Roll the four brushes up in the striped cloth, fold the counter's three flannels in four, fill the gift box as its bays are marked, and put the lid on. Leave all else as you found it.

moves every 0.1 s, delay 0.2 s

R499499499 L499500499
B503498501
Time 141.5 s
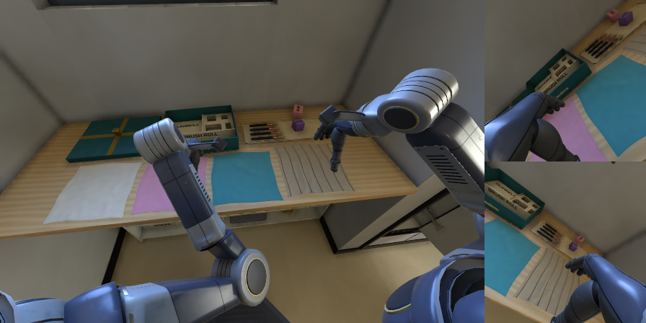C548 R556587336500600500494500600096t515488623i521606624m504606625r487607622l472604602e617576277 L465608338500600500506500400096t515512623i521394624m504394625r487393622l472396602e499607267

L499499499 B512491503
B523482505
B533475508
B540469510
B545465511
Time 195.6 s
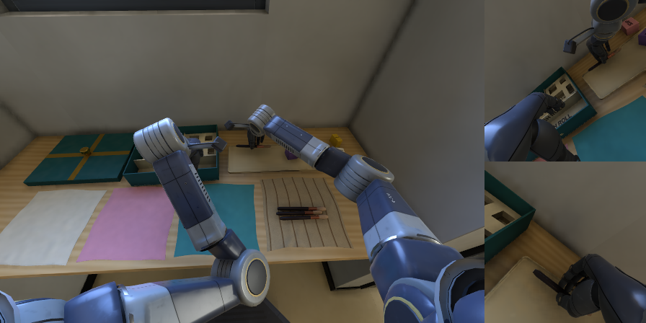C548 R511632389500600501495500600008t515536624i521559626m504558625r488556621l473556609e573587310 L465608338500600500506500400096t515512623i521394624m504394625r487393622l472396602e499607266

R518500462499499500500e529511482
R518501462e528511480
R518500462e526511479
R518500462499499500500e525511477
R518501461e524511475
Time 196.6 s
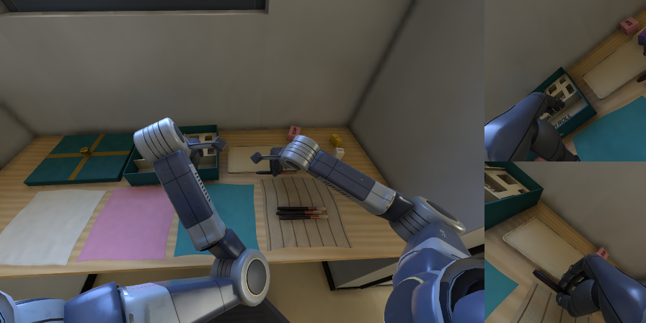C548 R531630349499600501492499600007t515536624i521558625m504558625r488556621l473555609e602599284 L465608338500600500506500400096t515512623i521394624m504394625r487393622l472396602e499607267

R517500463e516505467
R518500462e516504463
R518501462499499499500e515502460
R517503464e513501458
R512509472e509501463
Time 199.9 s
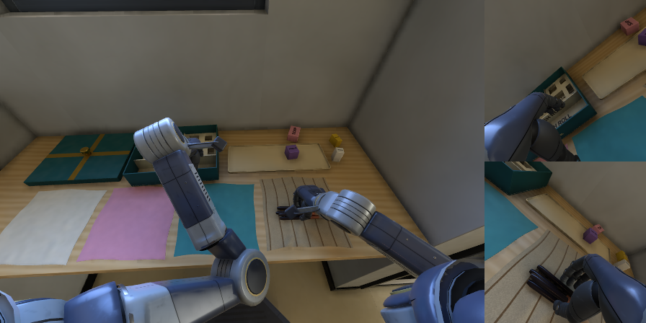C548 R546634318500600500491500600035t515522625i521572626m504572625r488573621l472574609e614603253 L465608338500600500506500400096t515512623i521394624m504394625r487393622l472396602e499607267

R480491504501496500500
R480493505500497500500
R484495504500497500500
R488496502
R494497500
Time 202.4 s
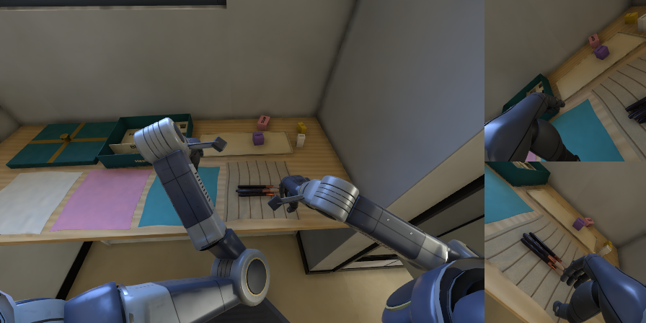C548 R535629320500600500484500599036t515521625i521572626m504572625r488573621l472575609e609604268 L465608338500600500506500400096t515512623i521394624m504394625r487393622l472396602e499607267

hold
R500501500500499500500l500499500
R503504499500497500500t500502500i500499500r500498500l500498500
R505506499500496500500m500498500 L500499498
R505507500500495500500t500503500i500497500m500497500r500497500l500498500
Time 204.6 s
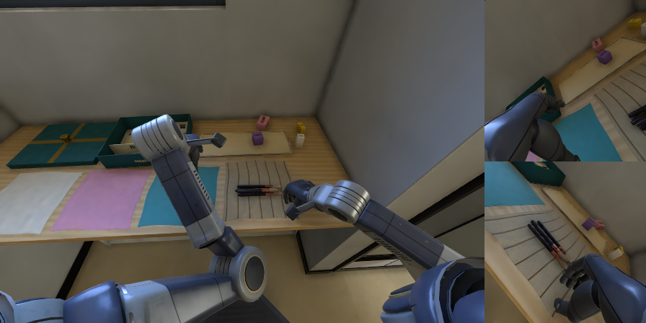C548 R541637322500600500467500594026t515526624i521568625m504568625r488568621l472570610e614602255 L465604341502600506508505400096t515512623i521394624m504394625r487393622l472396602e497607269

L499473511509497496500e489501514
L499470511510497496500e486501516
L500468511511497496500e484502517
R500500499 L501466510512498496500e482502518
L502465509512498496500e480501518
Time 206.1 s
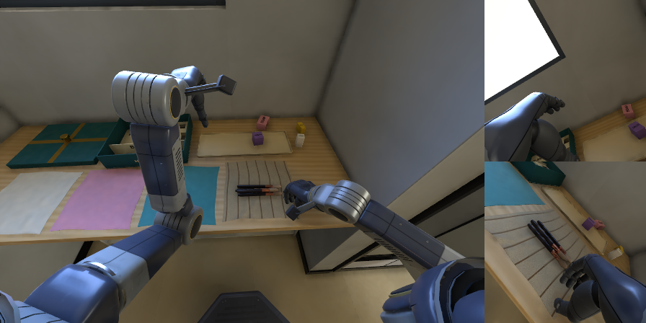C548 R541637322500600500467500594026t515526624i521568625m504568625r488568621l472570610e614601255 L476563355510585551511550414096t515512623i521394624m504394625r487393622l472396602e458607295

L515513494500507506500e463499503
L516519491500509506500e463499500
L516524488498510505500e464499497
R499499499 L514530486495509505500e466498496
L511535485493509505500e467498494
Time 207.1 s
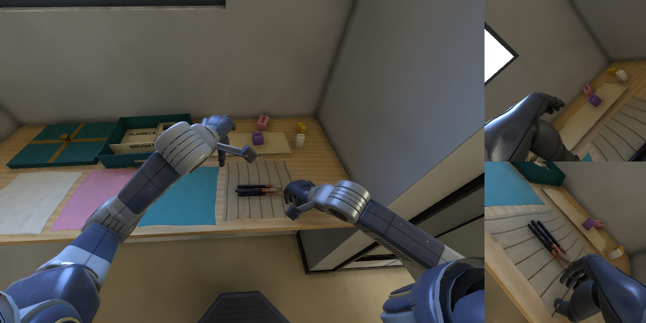C548 R541637322500600500467500594026t515526624i521568625m504568625r488568621l472570610e615601255 L489595343504594533476533409096t515512623i521394624m504394625r487393622l472396602e421605292

L496536477488503502500e481498490
L495532478489502502500e483498491
L495529480490501502500e485498492
L495525481491501501500e488498492
L495520483492501501500e490498493
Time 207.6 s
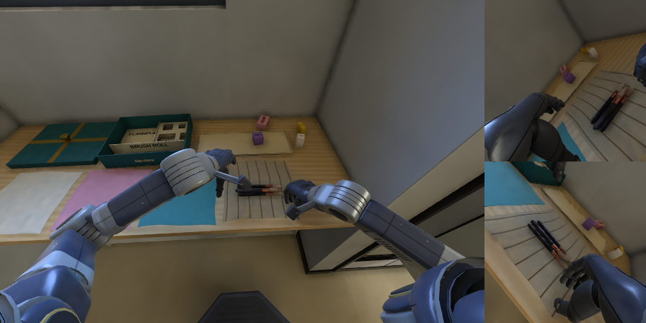C548 R541637322500600500467500594026t515526624i521568625m504568625r488568621l472570610e615601255 L487615330501599512471511405096t515512623i521394624m504394625r487393622l472396602e410604286

L496515486493500501500e493498496
L497511490495500500500e494499496
L498506494497500500500e496500497
L499502497e499500500
L499501498
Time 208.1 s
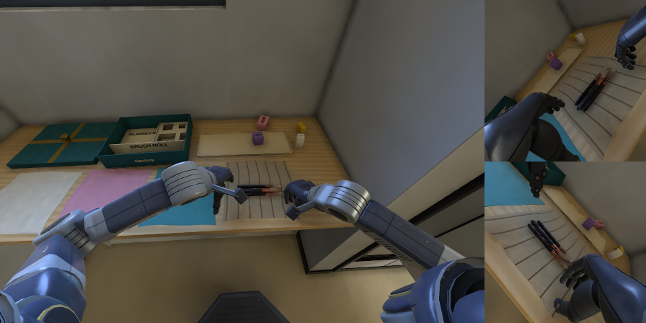C548 R541637322500600500467500594026t515526624i521568625m504568625r488568621l472570610e615601255 L485624323500600500470500405096t515512623i521394624m504394625r487393622l472396602e406604283

L499500499
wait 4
L499499498
hold
L500499499
hold
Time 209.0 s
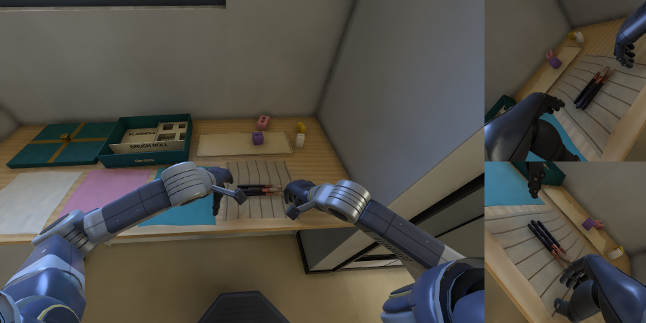C548 R541637322500600500467500594026t515526624i521568625m504568625r488568621l472570610e615601255 L485624323500600500470500405096t515512623i521394624m504394625r487393622l472396602e406604283

hold
L500501499t500495501i500504501m500505500r500505500l500503502
L500502498t500489501i500512501m500512500r500512500l500509505
L501503498t500489501i500512501m500512500r500512500
L502504498t500487500i500512500m500512500r500512500l501509504
L502505497t500488500i500511500m500512500r500512500l501510503
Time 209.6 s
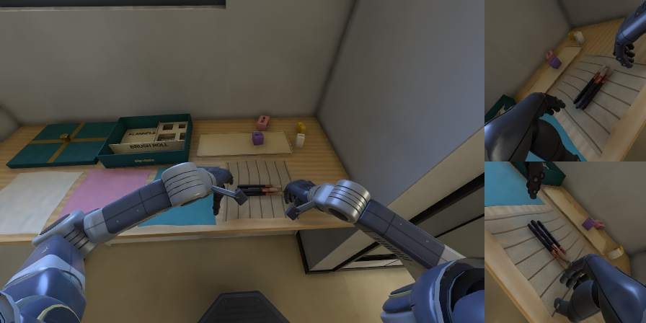C548 R541637322500600500467500594026t515526624i521568625m504568625r488568621l472570610e615601255 L485624323500600500470500405087t515504624i521403626m504402625r488401622l472401605e406604283

L502505497t500488500i500511500m500512500r500512500l501509502
L502504498t500487500i500511500m500512500r500512500l500513501
L502505498t500488500i500511500m500512500r500512500l500513500
L502505497t500490500i500512500m500512500r500512500l500512500
L502505497t500491500i500511500m500511500r500511500l500510500
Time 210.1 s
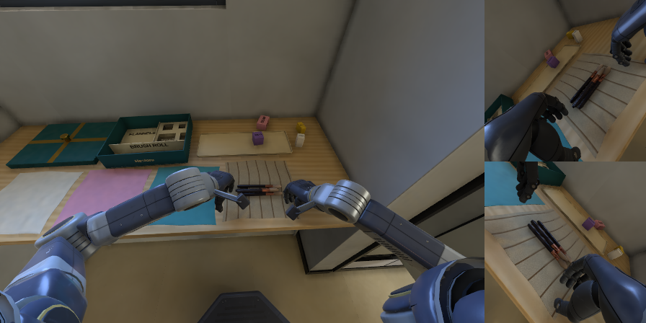C548 R541637322500600500467500594026t515526624i521568625m504568625r488568621l472570610e615601255 L486627322500600500470500405051t515486624i521420626m504420625r488420622l473418609e407606282

L502505497t500493500i500506500m500505500r500505500l500505500
L502505498t500497500i500503500m500503500r500503500l500503500
L502505498i500501500
L502506497t500497499i500503499m500503499
L502505497t500498500i500501500m500501500
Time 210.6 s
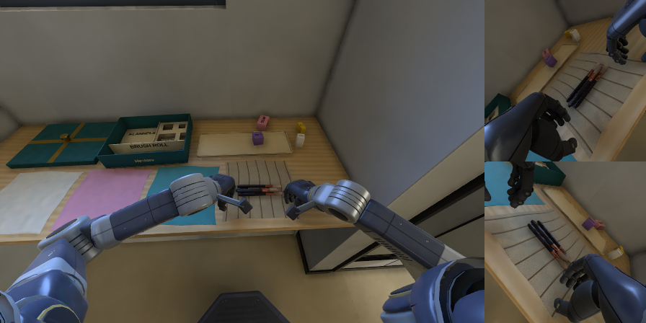C548 R541637322500600500467500594026t515526624i521568625m504568625r488568621l472570610e615601255 L488630321500600500470500405029t515475624i521432626m504432625r488431622l473429609e408608281

L502505498
L502505497
L502505497
L502505498
L502505498
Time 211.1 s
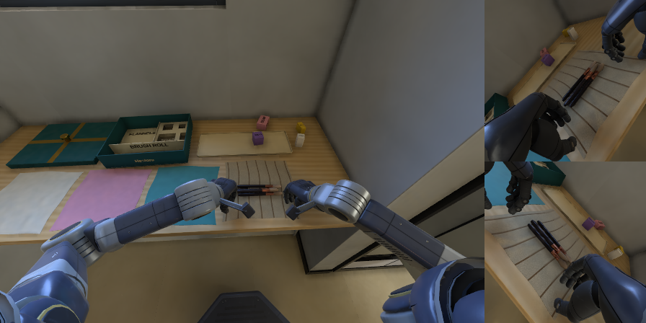C548 R541637322500600500467500594026t515526624i521568625m504568625r488568621l472570610e615601255 L489633320500600500470500405026t515474624i521433626m504433625r488432622l473430609e408609280

L502505497
L501504498e500498501
L501503498
hold
L500501499
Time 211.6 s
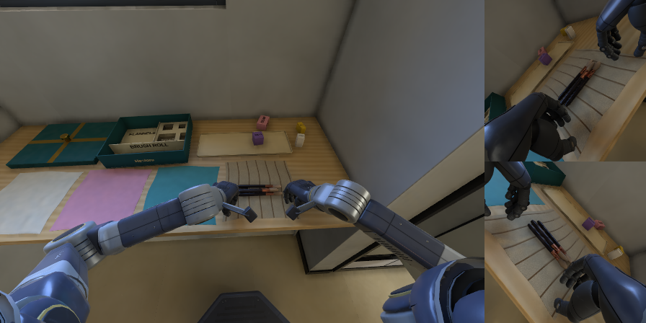C548 R541637322500600500467500594026t515526624i521568625m504568625r488568621l472570610e615601255 L490636319500600500470500405026t515474624i521433626m504433625r488432622l473430609e409610280

hold
hold
hold
R499501499500499500500 L500500499
R499502499 L500501499
R499503500 L501503499
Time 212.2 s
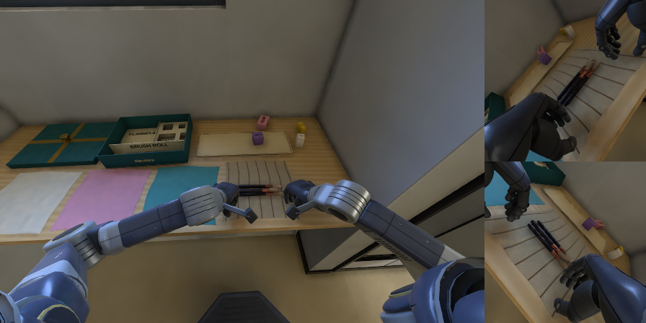C548 R541637322500600500467500594026t515526624i521568625m504568625r488568621l472570610e615601255 L491637319500600500470500405026t515474624i521433626m504433625r488432622l473430609e409610279

R498503500 L501504500
R497504500 L501505500
R498505500 L501505500
R498504499 L501504500
R498504499 L501504499
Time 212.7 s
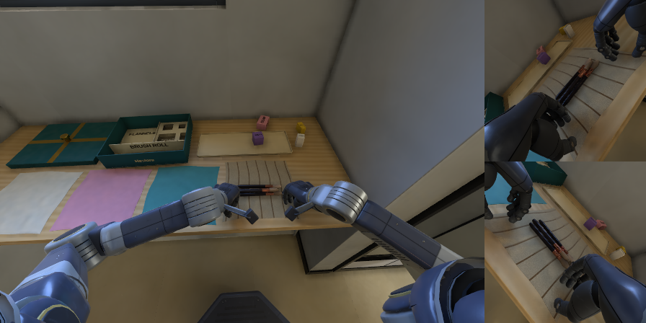C548 R540639322500600500466500594026t515526624i521568625m504568625r488568621l472570610e614602255 L491639320500600500470500405026t515474624i521433626m504433625r488432622l473430609e409610279

R498503499 L500503499
R499502499 L500502500
hold
L500500499
hold
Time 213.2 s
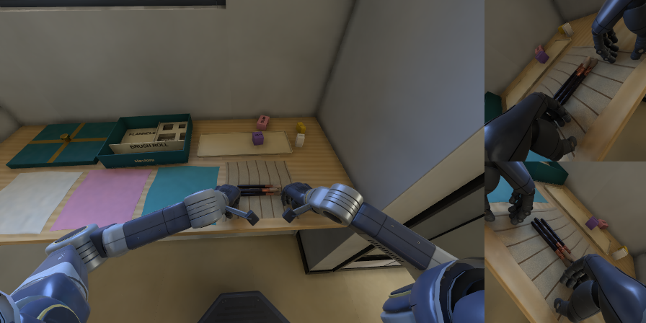C548 R539641322500600500466500594026t515526624i521568625m504568625r488568621l472570610e613603255 L492641320500600500470500405026t515474624i521433626m504433625r488432622l473430609e409611278

hold
R499500500 L499500499
R499501500
R500501499 L500501499
hold
R500500499
R499501499 L499500499
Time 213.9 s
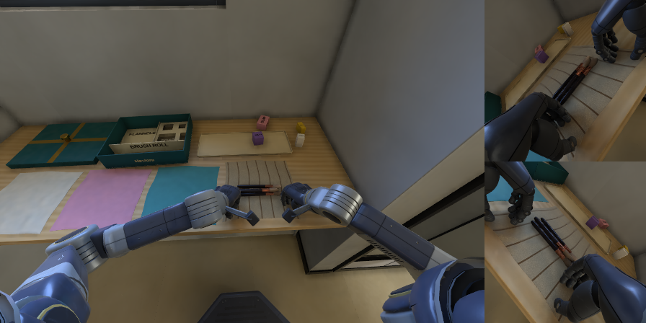C548 R539642322500600500466500594026t515526624i521568625m504568625r488568621l472570610e613604254 L492642320500600500470500405026t515474624i521433626m504433625r488432622l473430609e409612278

Rt500503500i500498500r500495500l500494500 L499501500t500497499i500503499m500501499r500507500l500507500
R499502500t500508498i500496499m500498499 Lt500492498i500505499m500502499
R499502501t501515496i500492498m500496499 L500501501t500497500i500502500m500501500
R499502501t502521493i499489497m500494498r500498500 L501500501t501492498i500504499m500502500
R499501501t503522491i499488496m500493498 L501500501t501485495i500508498m500505499r500501500l500501500
Rt502515494i499490497r500498500l500498500 L500501501t502478492i499512496m500507498r500501500l500502500
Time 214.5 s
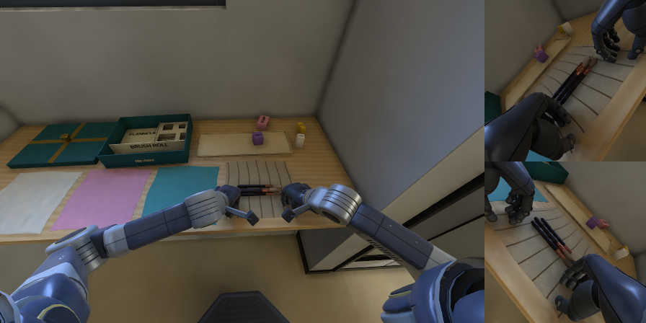C548 R539642323500600500466500594017t515533623i521564625m504566624r488563621l472565610e613604255 L492642321500600500470500405018t515468623i521437625m504434625r488438622l473436609e409612278

R499500501t498486506i501504503m500501502r500499500l500499500 L500501501t502479491i499512496m500507498r500502500
Rt499487506i501505502m500503502r500497500l500497500 Lt502488495r500503500l500502500
R499500501t500497502i500500501m500500501r500497500l501497500 L500500501t499515506i501493502m500496502l500502500
R499501501t500496502i500504501m500502501 Lt500508504i501498501m500497502r500502500l500502500
R499502501t501507498i500497500m500499500r500498500l500498500 L500500501t499510505i501497502m500499502l500501500
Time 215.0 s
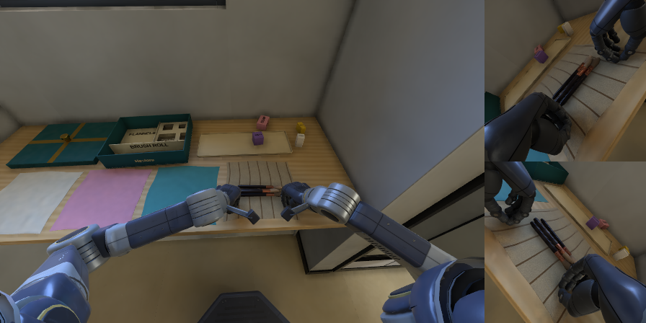C548 R539642324500600500466500594007t515538623i521558624m504561624r488560621l472562610e613604256 L492642321500600500470500405000t516452618i520444623m504442623r488441622l472439609e410612278

R499502501t501515494i500493498m500497499 L500500501i500499502m500502502
R500502502t503526487i499487495m500494497r500499500l500499500 L501501502t500501502i500500502m500502502r500501500l500501500
R500502501t503521489m500494498r500498500l500499500 Lt500502501m500500501r500502500l500502500
R499502501t502512495i500493497m500498500l500499500 L500502501t501488496i500505498m500502499r500504500l500504500
R499502501t501491505i501501502m500501503r500496500l500494500 L500502501t503475490i499511495m500506497r500504500l500505500
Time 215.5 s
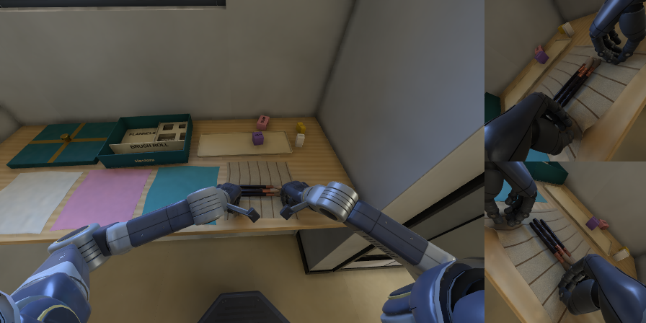C548 R539642325500600500466500594000t515548619i520555623m504557622r488558621l472559610e612604257 L493642323500600500470500405005t515463624i521443625m504443625r488443622l472441609e410611279

R499502501t501492505m500500503r500496500 L500501501t504469485i499515493m500508496
Rt501495504i500501502m500498502r500496500l500494500 Lt503476488
R500500499500500500500t501501501i500499501m500497501r500495500l501494499 Lt500507503i500499501m500500502r500503500l500503500
R500500499t501502501i500497501m500496501r500495500 Lt501505503i500501501m500501502r500505500l500505500
Rt500503500m500495500r500495500 Lt501503503i500502501m500502502r500505500
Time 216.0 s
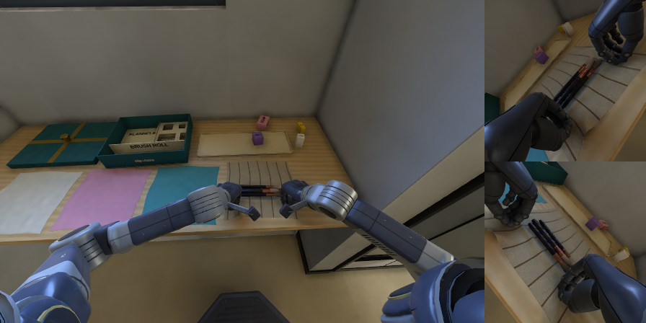C548 R538642326500600500466500594000t514543623i521554625m504555625r488553621l472553610e612604258 L493642323500600500470500405000t514452621i521445624m504447623r488447622l472446609e410611280

Rt500504500i500495500m500495500l500499500 Li500503501m500504501r500504500
Rt500505500i500494499m500495500 Lt500497500i500504500m500505500
Rt502512495i499492497m500497498 Lt500496500i500505500m500505500
Rt503525489i498485494m500494496 Li500506499
Rt505537482i497479490m501490494 Lt501489496i500507497m500503498
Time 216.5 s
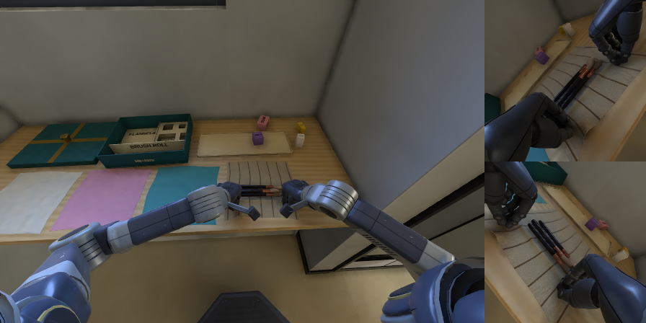C548 R538641326500600500466499594000t514543625i522552626m504549626r488547621l472549609e612604258 L493642323500600500470501405000t515458625i521447626m504451626r488453622l472451609e410611280

Rt505534483 Lt503476490i499514494m501506496
Lt505463482i497521490m501510494
Lt505464483i497519491m501510495
Rt503533483
Rm497490495
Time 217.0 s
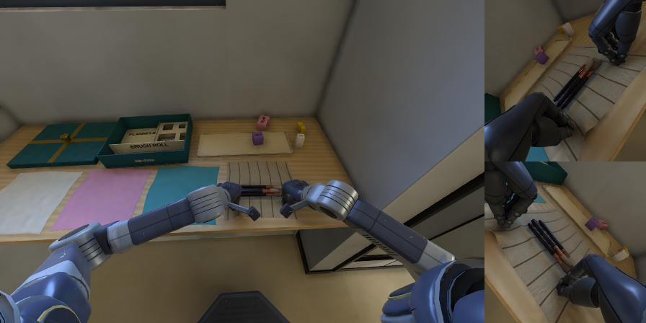C548 R538642326500600500466500594000t516546625i523552626m508549625r488547621l472549609e612604258 L493642323500600500470500405000t515455625i523450625m506452625r488453622l472451609e410611280

L500501499
hold
hold
hold
hold
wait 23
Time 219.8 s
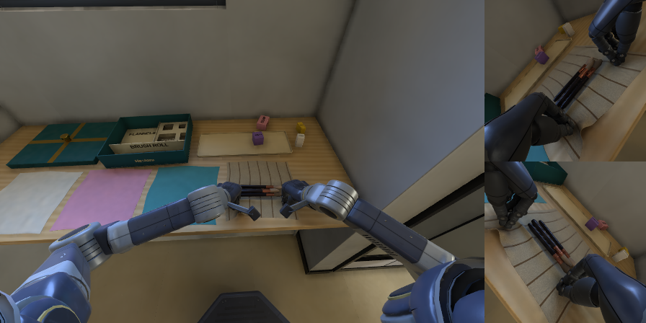C548 R538642325500600500466500594000t515548624i523552626m506549626r488547621l472549609e612604258 L493642323500600500470500405000t516454625i522449626m507453625r488453622l472451609e410611280

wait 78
R499501498 L500501498
R500502497 L500501496
R500502495 L499501494
R500502492 L499501492
R500502490 L499501490
R500502489 L499501489
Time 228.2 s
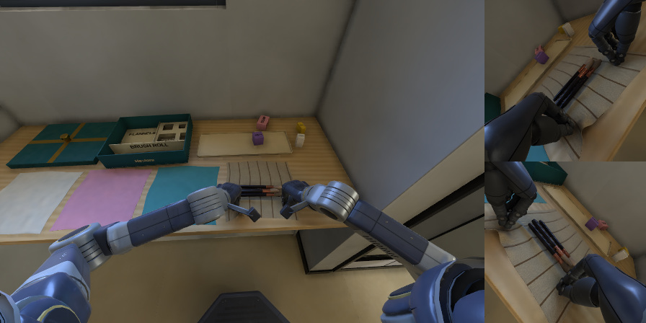C548 R538642324500600501466499594000t515548624i523552626m506549626r488547621l472549609e613604256 L493642322500600500470500404000t516454625i522448626m507453625r488453622l472451609e410612279

R500502489 L499501489
R500502489 L499501488
R500502489 L499501488
R501502489 L499501488
R501502489 L499501488
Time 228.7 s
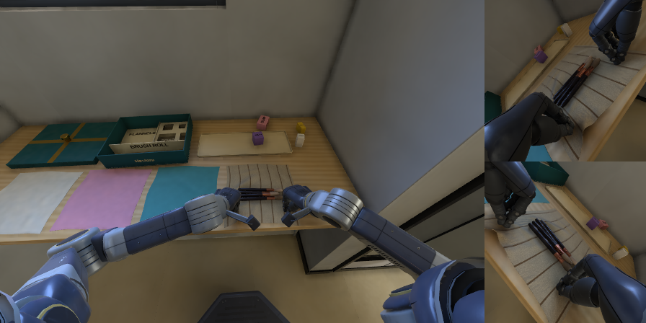C548 R539642319500600501466499594000t515548624i523552626m506549626r488547621l472549609e613604252 L492642317500600500470500404000t516454625i522448626m507453625r488453622l472451609e410613276

R500502489 L498501489
R500502489 L498501489
R500502490 L499501489
R501501491 L499501490
R501501493 L499501493
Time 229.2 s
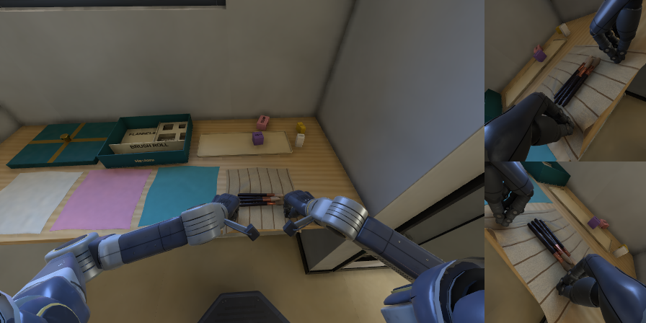C548 R539642314500600501466499594000t515548624i523552626m506549626r488547621l472549609e614604247 L492642311500600500470500405000t516454625i522448626m507453625r488453622l472451609e409614274

R500501495 L499501495
hold
hold
hold
Lt503467483
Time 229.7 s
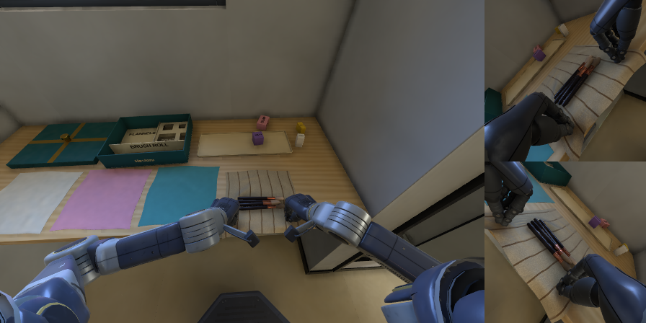C548 R539642312500600500466499594000t515548624i523552626m506549626r488547621l472549609e614604246 L491642309500600500470500405000t516454625i522448626m507453625r488453622l472451609e409615273

hold
hold
hold
hold
hold
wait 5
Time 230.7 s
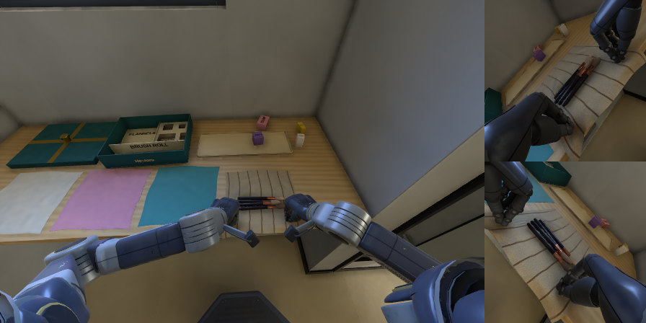C548 R539642312500600500466500594000t515548624i523552626m506549626r488547621l472549609e614604246 L491642309500600500470500405000t516454625i522448626m507453625r488453622l472451609e409615273

hold
hold
hold
hold
hold
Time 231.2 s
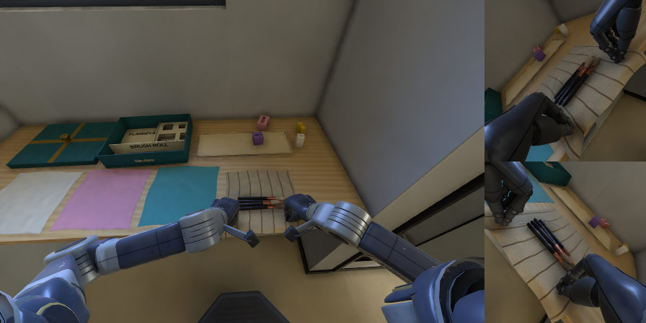C548 R539642312500600500466500594000t515548624i523552626m506549626r488547621l472549609e614604246 L491642309500600500470500405000t516454625i522448626m507453625r488453622l472451609e409615273

R500500499 L500499498
R500498499t503528486i496480491 L500497498t503470485i497520491m497509495
R500495499 L499494499
R500492499501500500500t504529485i496481491 L499493499501500500500t504469485i497520491
R500492498504501501500t502519491i497487494m498495496r499505501l499504501 L499492498504499499500t505482491i499513494m502503497r500496500l500496500
R501492498507501502500t501506497i497492497m498497498r500504500l500503500 L499492498507497498500t503494497i499507497m502500499l500497500
R501492497508501502500t500488500i497506499m499510499r500509500l499514501 L498492498508497498500t502510501i499494500m501489501r499491500l500490500
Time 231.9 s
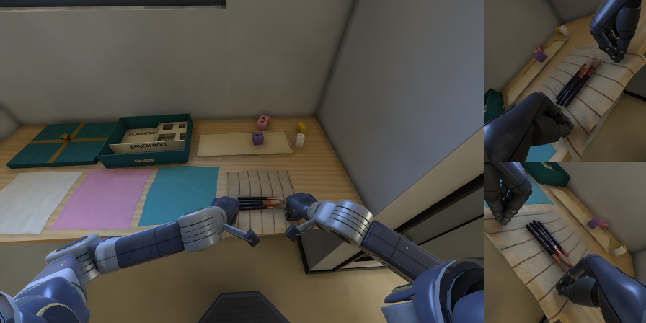C548 R539639312499600503467497594000t515548624i524552626m505549626r487548622l472549609e614603245 L491639308501600503471503404000t513451624i522448626m502453625r488453622l472450609e409615273

R501493497507502502500t500492500i498502500m500503500r500503500l500503500 L498493498508498498500t500507501i500498500m500496501r500497500l500495500
R501493498507502502500t500486500i501508500m500511501r500507500l500507500e501496484 L499494498507498498500t500514500i501491501m500492501r500490500l500492500
R500494499506501502500t500494500i500504500m500503501r500504500l501502499e505492489 L499494498506497498500t500506500i500499500m500497500r500497500l500498500
R500495499505500502500t500488500i500512500m500511500r500510500l501508499e504492492 L499495498505498498500t500512500i499491500m500489500r500492499l499491500
R500496499504501501500t501484501i499515500m500515500r500518500l500513500e504494494 L499496499503499499500t501516500i499488498m501487499r500484500l500488500
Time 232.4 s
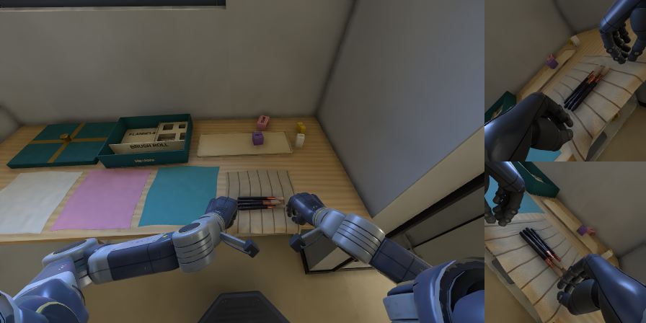C548 R540635312495599516470483594008t514535624i522558626m504559626r487557622l472559609e615601236 L491635309504599517476517404006t514463624i522441627m503444626r487442622l472440609e408615272

Rt501477501i499518500m500520500r500523500l499520501e502497498 Lt501523500i499478499m501478500r500478500l500479500
Rt500479500i499520499m500521500l500523500 L499499499501500500500t501523500i500481500m500477500r500476500l501478500
R500500499r500512500 Li500484500l501486500
Rr500508500 Lt500508500l502494500
Ri500503500l501503500 Lm500497500l501498500
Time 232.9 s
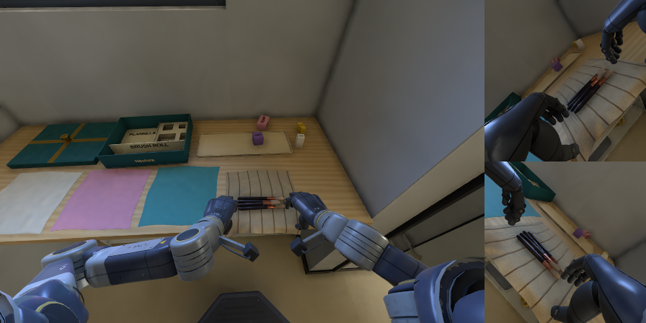C548 R540634312494598520471480593054t515512625i521581626m504582626r487580622l472584610e616600234 L491634309505598520477521405054t515488624i521420626m504419626r487418622l472416610e407615271

Ll500497500
L500500499 B499500500
B490500500
Ll500499500 B475500500
B462501500
